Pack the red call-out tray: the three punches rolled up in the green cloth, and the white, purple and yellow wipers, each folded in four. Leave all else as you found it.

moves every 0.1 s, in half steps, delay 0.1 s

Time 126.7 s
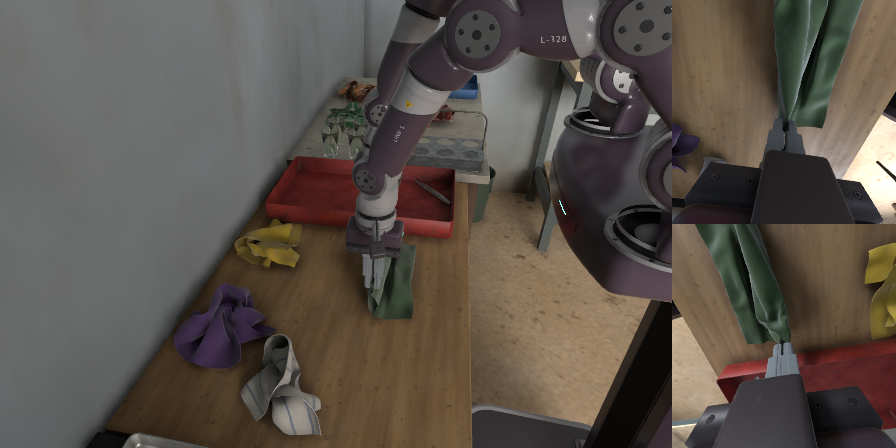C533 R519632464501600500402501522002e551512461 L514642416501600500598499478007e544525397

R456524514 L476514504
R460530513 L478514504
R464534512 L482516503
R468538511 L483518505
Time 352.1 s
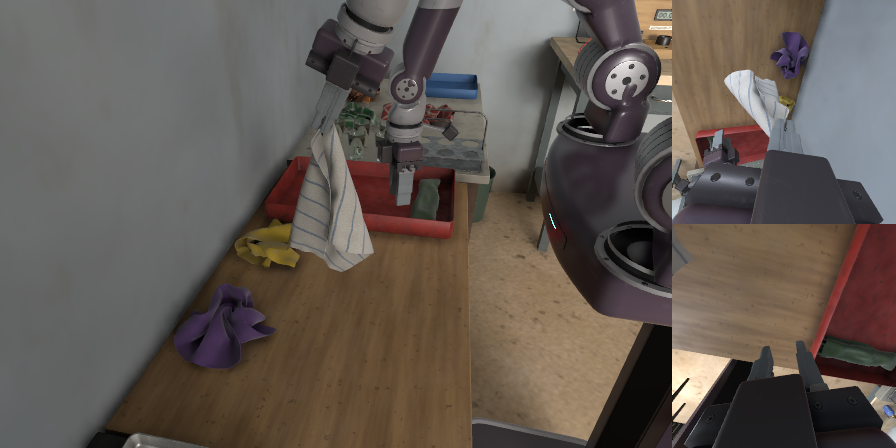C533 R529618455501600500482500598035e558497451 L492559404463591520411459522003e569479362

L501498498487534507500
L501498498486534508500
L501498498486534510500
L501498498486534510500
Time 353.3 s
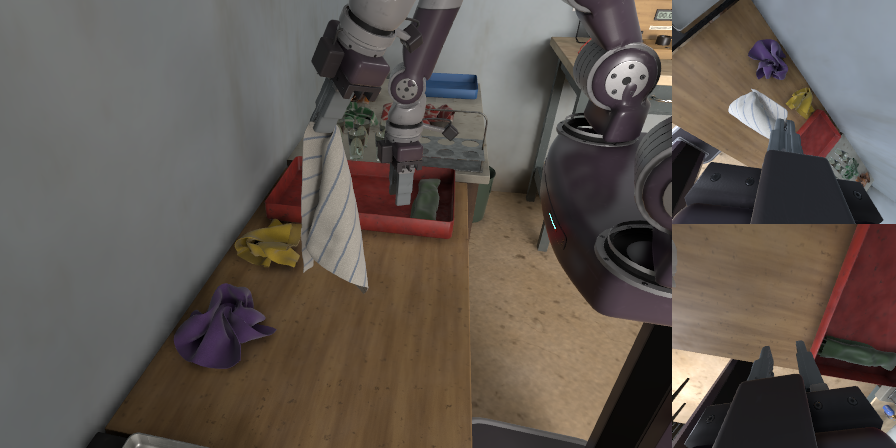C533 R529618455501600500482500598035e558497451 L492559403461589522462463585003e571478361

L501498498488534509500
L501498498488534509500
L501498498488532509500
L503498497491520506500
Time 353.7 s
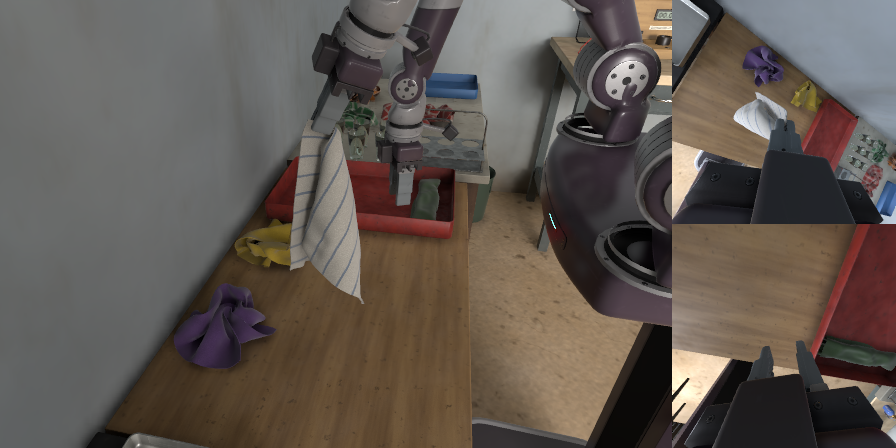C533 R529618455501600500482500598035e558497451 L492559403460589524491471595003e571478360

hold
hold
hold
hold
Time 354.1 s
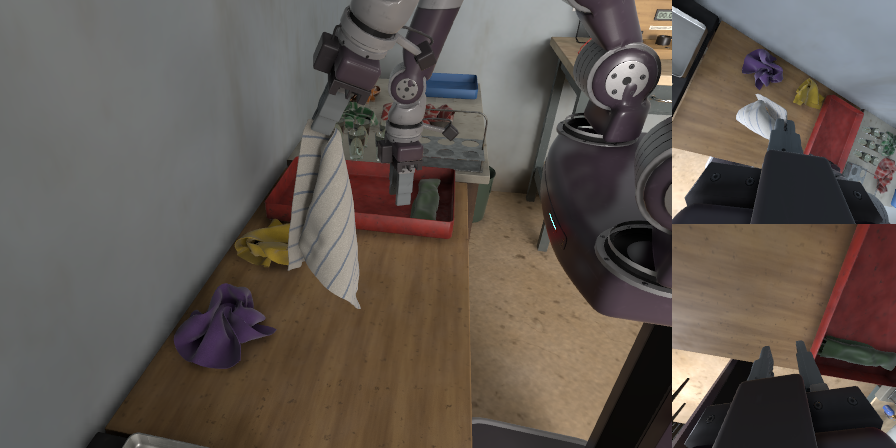C533 R529617455501600500482500598035e558497451 L492559402460589524497473596003e571478360

hold
hold
L502498499495514505500
L502498499488530509500
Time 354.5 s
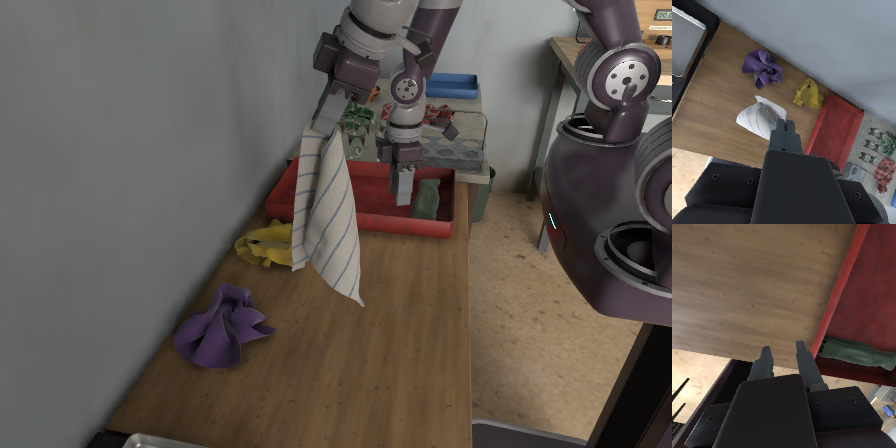C533 R529618455501600500482500598035e558497451 L492559402460588524498473596003e571478360

L501498498487534512500
L501496498487534512500
L503498497486534510500
Re502500499 L503498497486534510500e496492501
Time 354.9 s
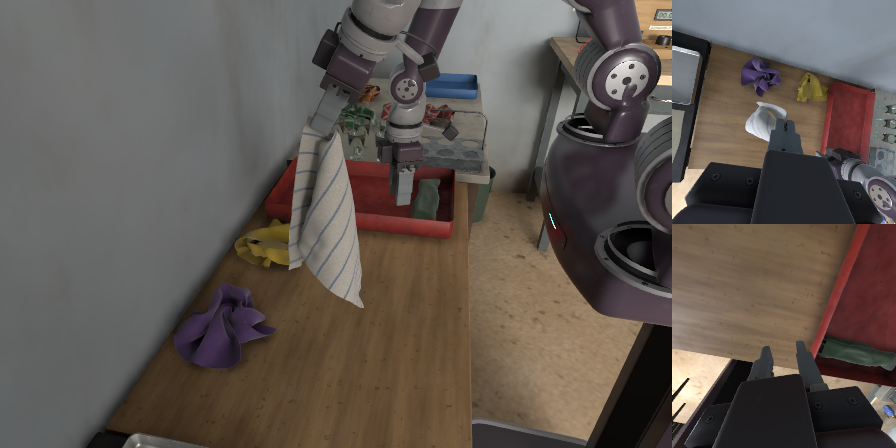C533 R529617455501600500482500598035e558497451 L492559402459588526525484596003e572478360

L501498498486534510500
L501498498486534510500
L503498497489534511500
L503498497489534513500
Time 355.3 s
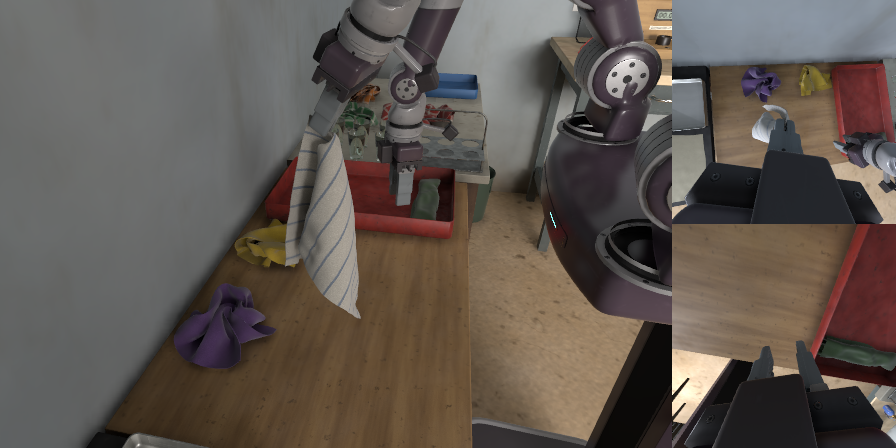C533 R529618455501600500482500598035e558497451 L492559402460588527546494588003e571477360

L501496498489534513500
L502496499490534515500
L502498499491534515500
L500498500492534517500
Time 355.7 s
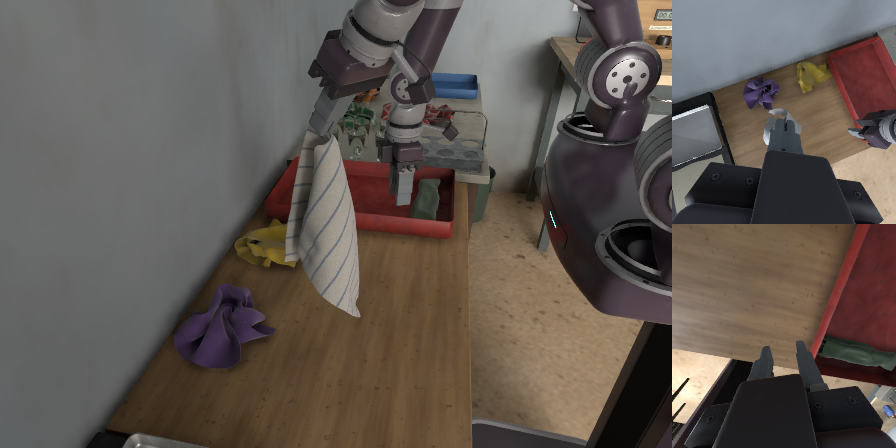C533 R529617455501600500482500598035e558497451 L492559402458585531570508571003e572478359

L500496500494534518500
L502496499494534518500
L501496498492534517500
L502496499492534517500
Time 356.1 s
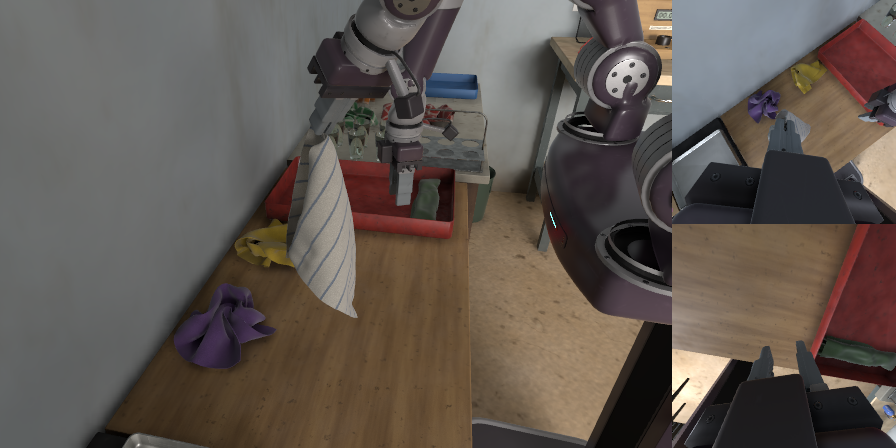C533 R529617455501600500482500598035e558497451 L491559402457582538584521551003e574479357

L502498499494534516500
L502498499494534518500
L504496499493534519500
L504496499492534517500
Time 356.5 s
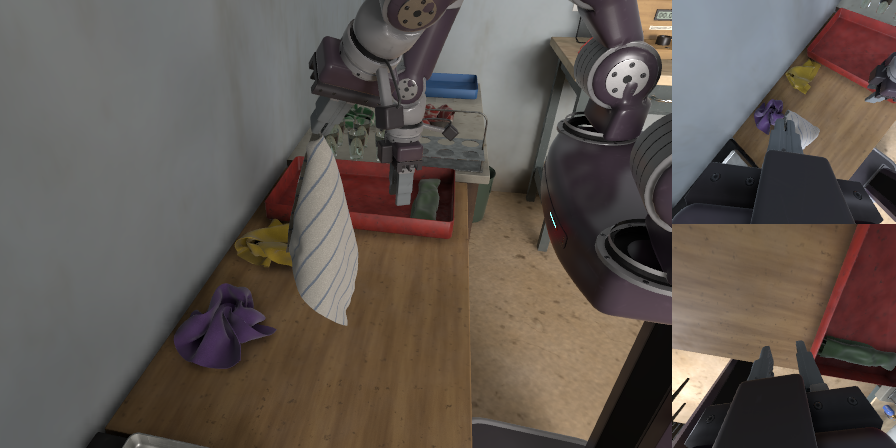C533 R529618455501600500482500598035e558497451 L491559402457578545590533527003e575481356

L504496499492534517500
L504498499494534516500
L502498499494534518500
L502498499494534518500
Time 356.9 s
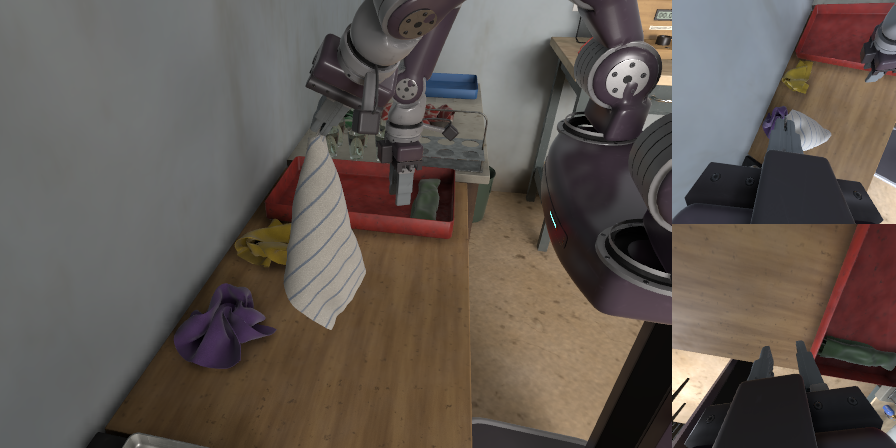C533 R529618455501600500482500598035e558497451 L492558402461576552589545502003e574482355

L504498499492534517500
L506496498492532517500
L504498499494530516500
L504498499495526514500
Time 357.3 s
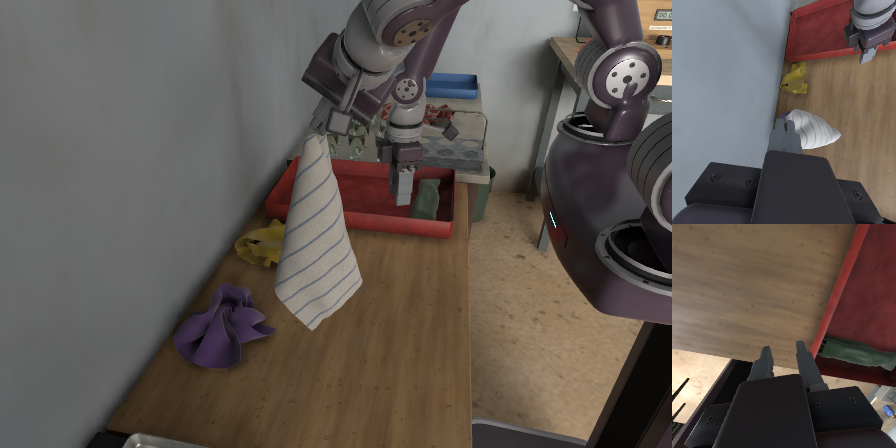C533 R529617455501600500482500598035e558497451 L492558401465574557581555478003e573483355

L504498499496518509500
L502498499497512505500
L502498499499506502500
hold
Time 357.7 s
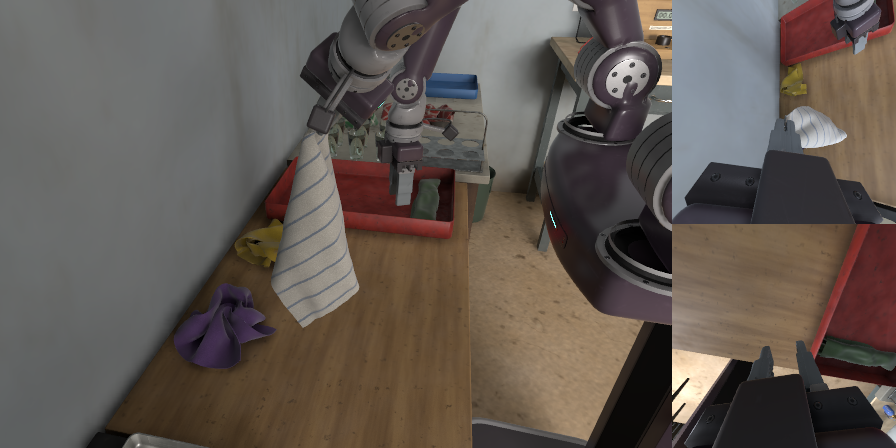C533 R529617455501600500482500598035e558497451 L492558401468574560574559467003e572484355

hold
hold
hold
hold
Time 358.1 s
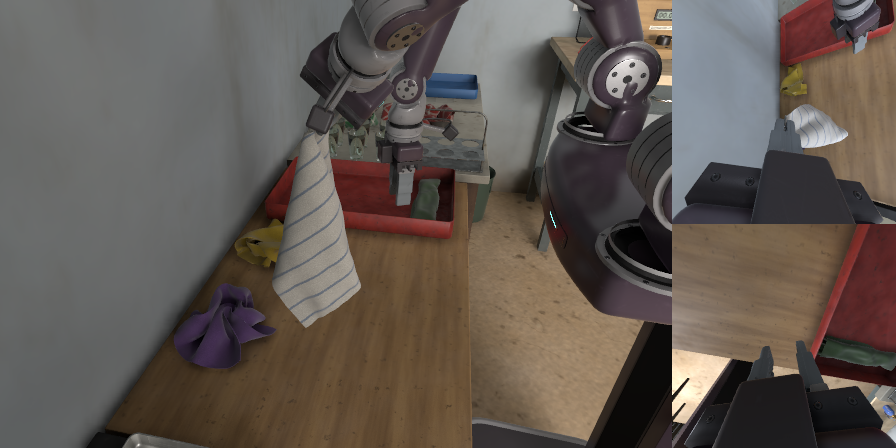C533 R529617455501600500482500598035e558497451 L492558401468573560574559467003e572484355

hold
hold
hold
hold
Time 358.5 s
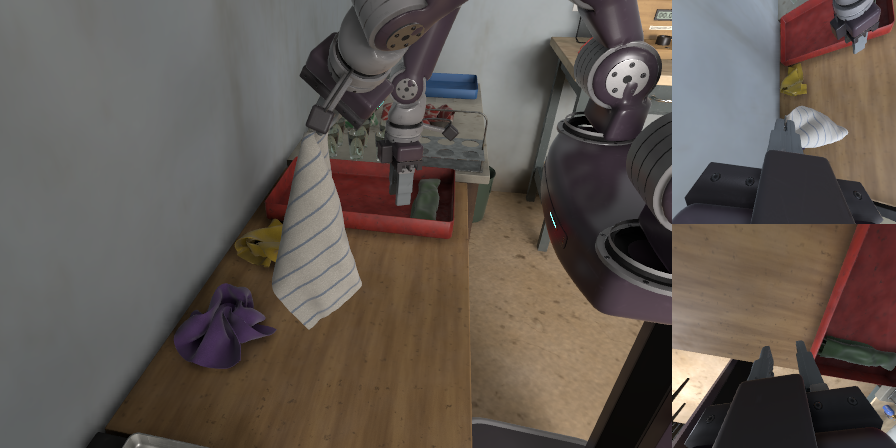C533 R529618455501600500482500598035e558497451 L492558401468573560574559467003e572484355

hold
hold
hold
hold
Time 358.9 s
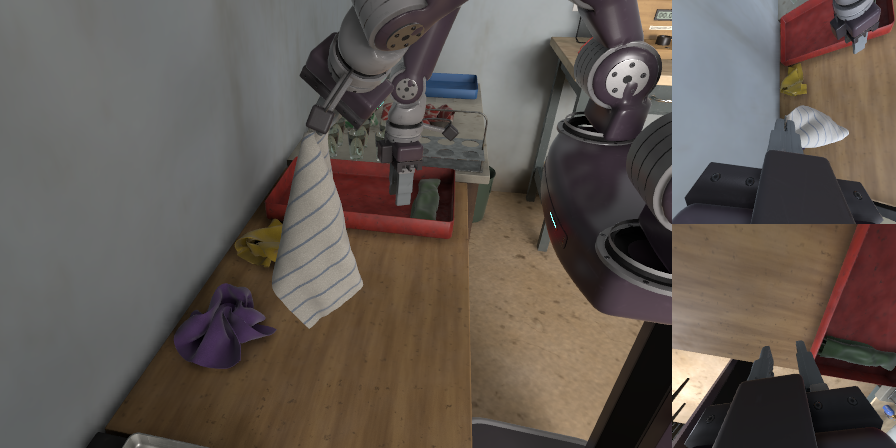C533 R529617455501600500482500598035e558497451 L492558401468573560574559467003e572484355

hold
hold
hold
hold
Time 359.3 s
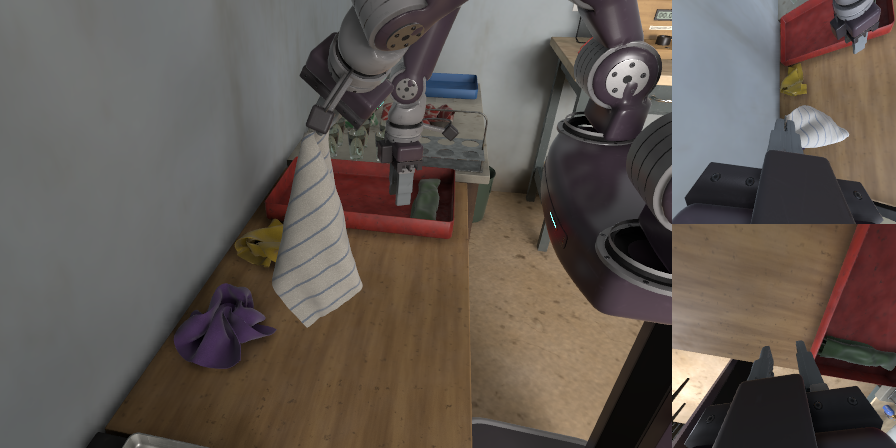C533 R529617455501600500482500598035e558497451 L492558401468573560574559467003e572484355

hold
hold
hold
hold
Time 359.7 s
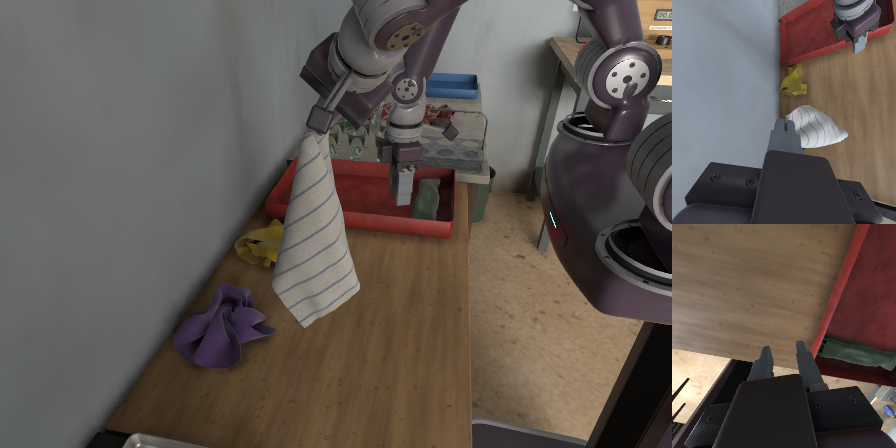C533 R529618455501600500482500598035e558497451 L492558401468573560574559467003e572484355

hold
hold
hold
hold
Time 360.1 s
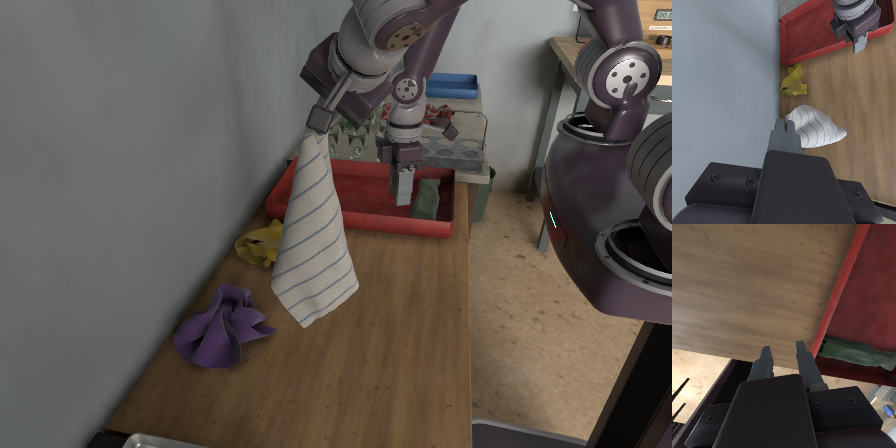C533 R529618455501600500482500598035e558497451 L492558401468573560574559467003e572484355

hold
hold
hold
hold
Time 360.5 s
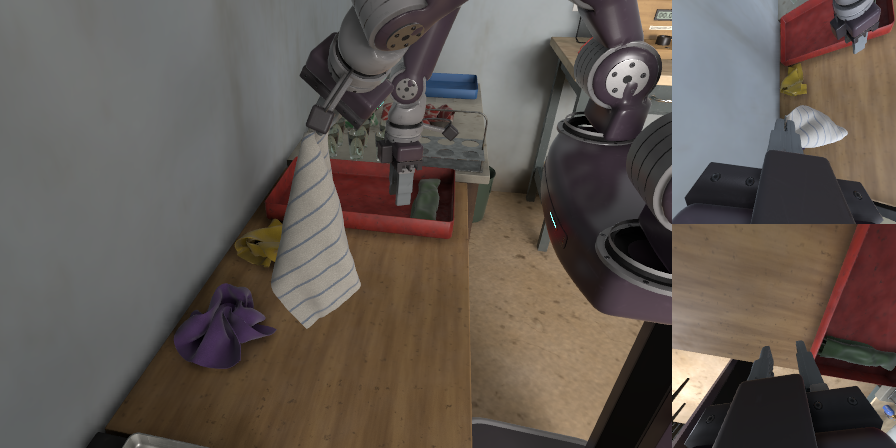C533 R529618455501600500482500598035e558497451 L492558401468573560574559467003e572484355

hold
hold
hold
hold
L511500503
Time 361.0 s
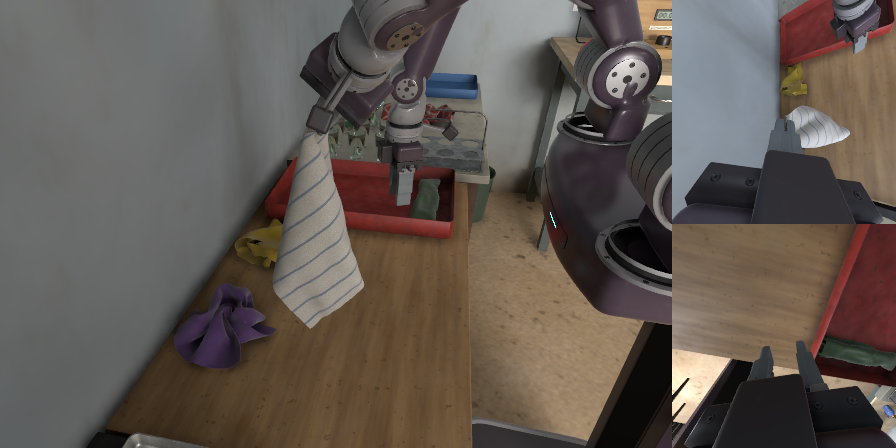C533 R529617455501600500482500598035e558497451 L492558401468573560574559467003e572484355

L519504509499502498500
L531506517499504496500
R502498499e502500499 L541508522499504496500e509480504
L553510527497506497500
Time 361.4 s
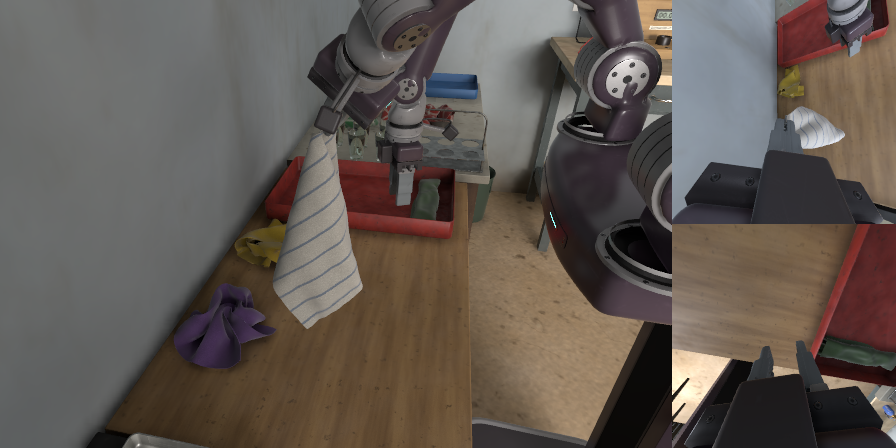C533 R529617455501600500482500598035e558497451 L496559403470574560574558466003e573483355

L560512532497506495500
L563512533498506492500
L561512534498506492500
L558516530498506492500
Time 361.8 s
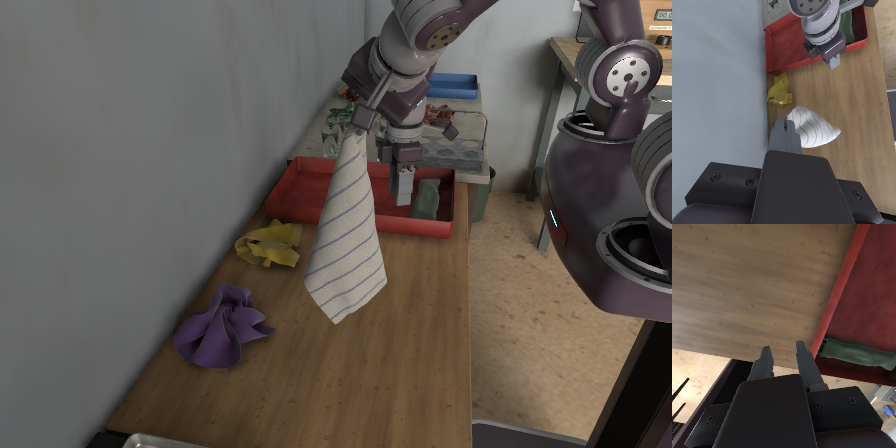C533 R529618455501600500482500598035e559497451 L507562410474576559575554462003e577480356

L555518527496506493500
L542522518494506493500
L525528510493504496500
L505536497491502496500
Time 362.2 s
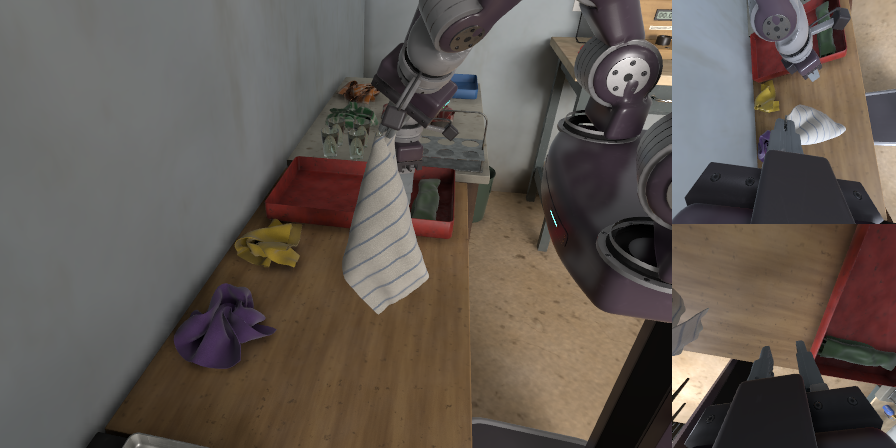C533 R529617455501600500482500598035e559497451 L518566416480580557576549458003e579478356

L490542486489502497500
L478546479487500497500
L471548475485498498500
L466550472482498496500
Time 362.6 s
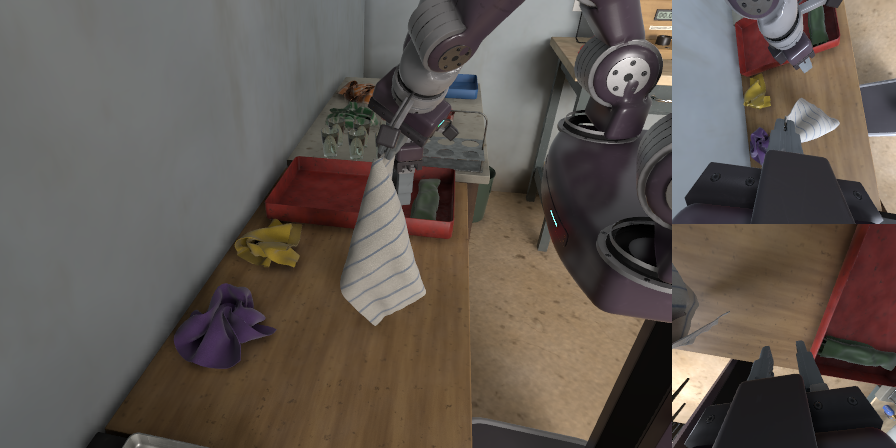C533 R529617455501600500482500598035e559497451 L517574414483584552576545453003e572480360

L463550470482498496500
L463550469483498498500
L465552468483498498500
L465552468483498498500
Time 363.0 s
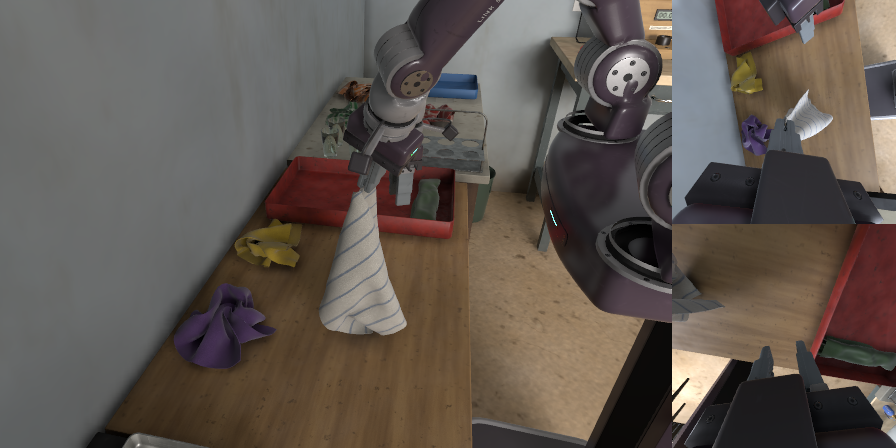C533 R529617455500600500482500598035e559497451 L510585408486590542578536449003e561484364

L465550470482498496500
L463550470482498496500
L463550469485498498500
L464548466485496500500
